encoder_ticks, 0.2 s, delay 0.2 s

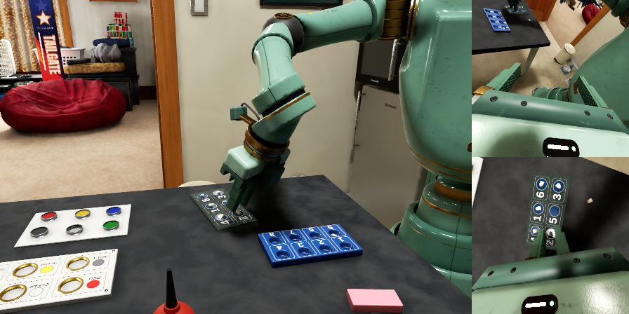R joints 89 42 -99 67 -145 110 100, 560 -417 35, -13 -40 -91, -96 30 1, 18. L joints 54 53 -42 126 -87 76 -46, 368 82 231, -16 -86 -48, -96 3 28, 110. Torso joints 282. Camera 1065 -176 319, -85 -41 -34, -44 90 0
3064,2522,924,2812,402,3303,3190,18,2663,2650,1576,3486,1055,2913,1525,110,282

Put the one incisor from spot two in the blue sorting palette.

3059,2519,926,2805,402,3298,3190,13,2663,2650,1576,3486,1055,2913,1524,110,282
